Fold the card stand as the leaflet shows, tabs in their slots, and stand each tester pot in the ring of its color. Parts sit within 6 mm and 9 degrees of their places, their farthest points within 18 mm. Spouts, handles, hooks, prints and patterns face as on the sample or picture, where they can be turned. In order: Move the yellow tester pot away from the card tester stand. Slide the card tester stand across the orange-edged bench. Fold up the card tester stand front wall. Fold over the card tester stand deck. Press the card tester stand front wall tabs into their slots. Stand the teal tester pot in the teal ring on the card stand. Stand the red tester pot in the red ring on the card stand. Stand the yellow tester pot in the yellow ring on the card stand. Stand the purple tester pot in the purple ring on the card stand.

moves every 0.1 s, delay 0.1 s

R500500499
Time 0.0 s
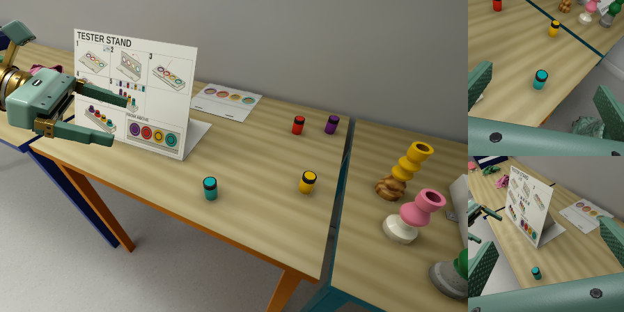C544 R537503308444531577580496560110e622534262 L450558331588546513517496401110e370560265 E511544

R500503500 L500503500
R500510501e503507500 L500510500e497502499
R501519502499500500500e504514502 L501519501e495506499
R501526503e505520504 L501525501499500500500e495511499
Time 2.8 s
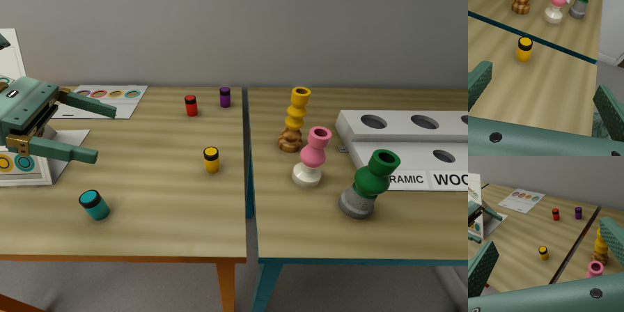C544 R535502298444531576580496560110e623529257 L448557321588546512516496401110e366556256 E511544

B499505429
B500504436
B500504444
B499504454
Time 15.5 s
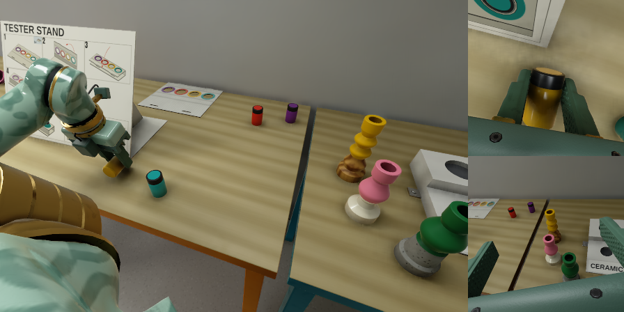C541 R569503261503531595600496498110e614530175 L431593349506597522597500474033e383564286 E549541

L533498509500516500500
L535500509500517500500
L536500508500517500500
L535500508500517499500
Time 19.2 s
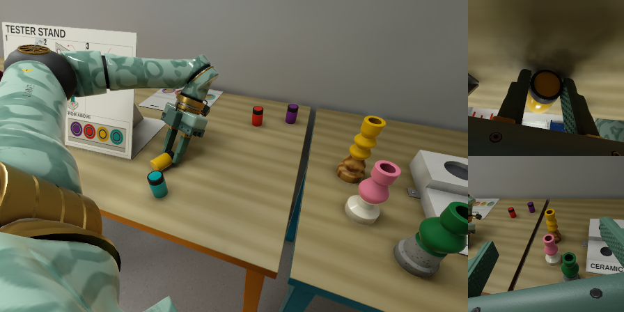C541 R570504261503531595600496498110e614531175 L458596356463581455577500437033e421536341 E549541

L499499500
L497495498503500498500
L496490497505500495500
L494484495509500492500
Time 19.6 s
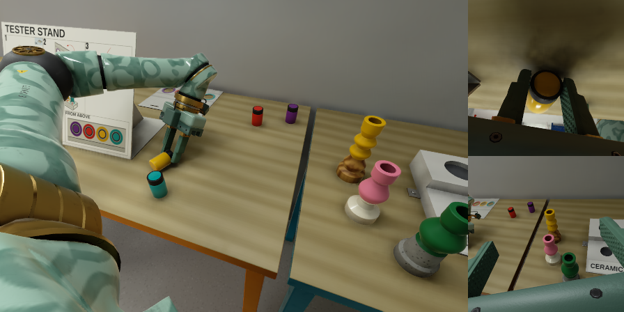C541 R570504261503531595600496498110e614531174 L457595356464583457577500436033e419536340 E549541

L492480494512500490500
L490480492512501488500e469526477
L489482492512504488500e471527476
L489486493512506488500e475521476
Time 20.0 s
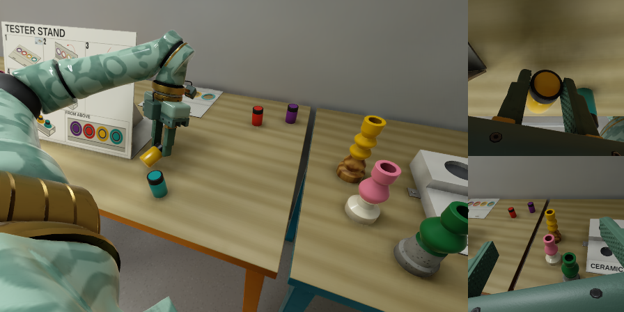C541 R570503261503531595600496498110e614530175 L454587353478594473576499435033e407542332 E549541

L488487493511507487500e475515473
L487489492510508487500e476514471
L488490493510509487500e479512471
L489491493510509487500e479512468
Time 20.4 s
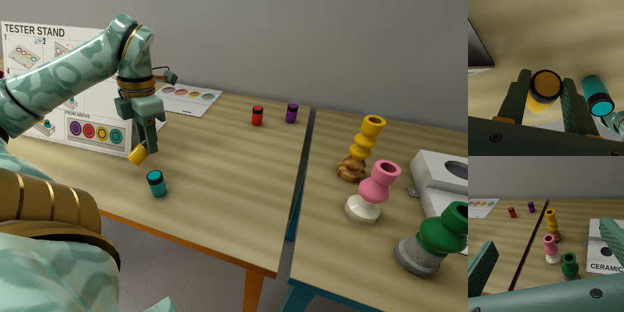C541 R570503261503531595600496499110e614530175 L449582350495599491568497427033e396551320 E549541

L488491493510508487500e481512466
L488490493510508487500e483514465
L488490492510509487500e487518465
L488492492509509487500
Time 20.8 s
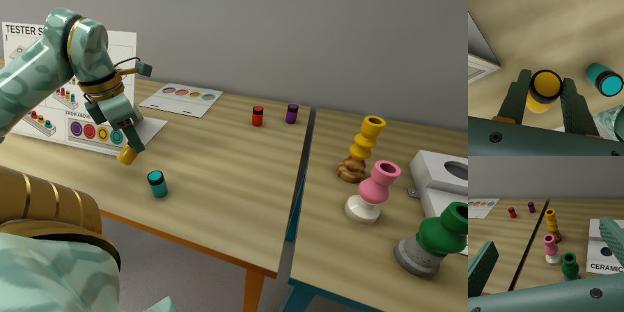C541 R570504261503531595600496498110e614531175 L443578347517598508556497417033e387559302 E549541

L488494492509509487500
L489496491508509486500
L489497491507509486500
L489499491507510485500
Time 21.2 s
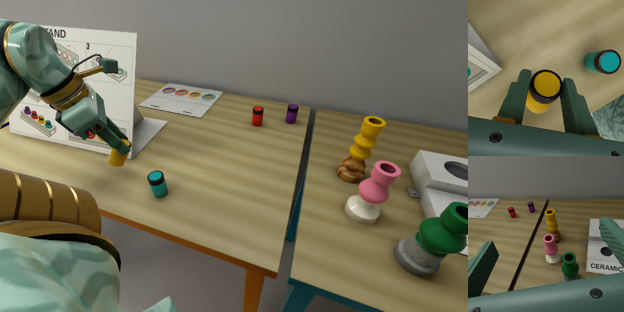C541 R570504261503531595600496498110e614531175 L440577344535592515545497411033e385567291 E549541

L489501490506510485500
L490504490505510485500
L490505489504510486500
L490505489504511486500
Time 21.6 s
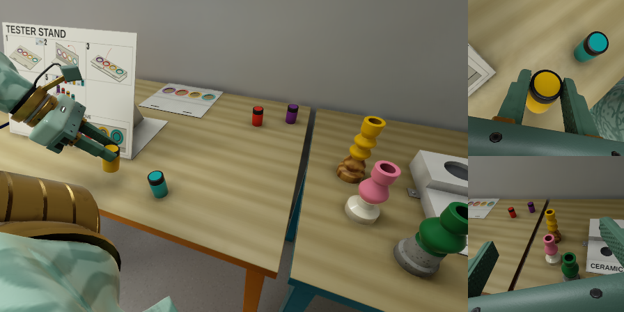C541 R570504261503531595600496498110e614531175 L435578340557580516531497405033e388577278 E549541

L489505489504511486500
L490505490504510486500e506512484
L491504491504509487500
L493503493503507490500
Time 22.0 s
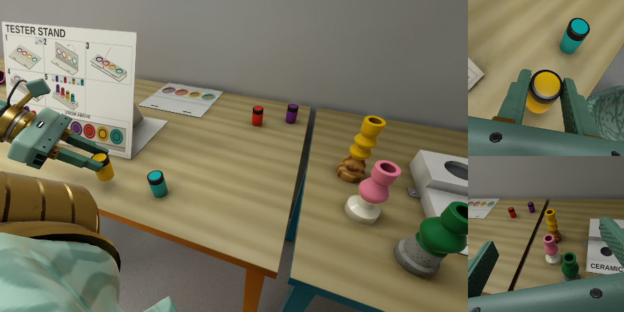C541 R570503261503531595600496498110e614530175 L431580335575565511515499401033e390582270 E549541

L495502494502505494500
hold
L499500499500501499500
hold
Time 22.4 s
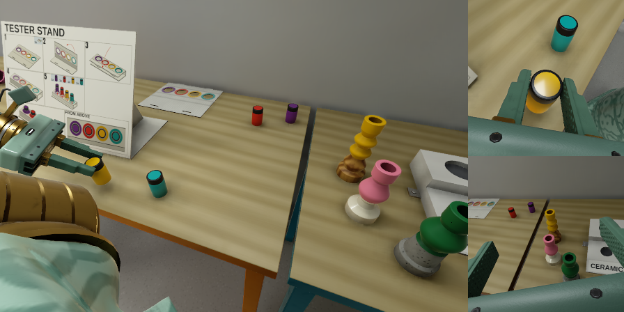C541 R569503261503531595600496498110e614530175 L429580333580559508509500400033e390583267 E549541

hold
L500506500
L500512500
L499514500
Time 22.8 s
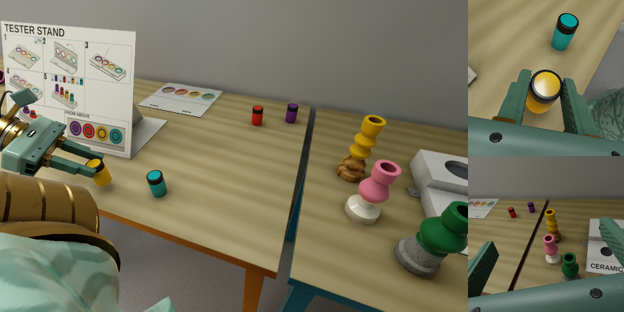C541 R569503261503531595600496498110e614530175 L429582333581559507509500400033e391583266 E549541

L499512499
L500509500
L500507500500500500519
hold
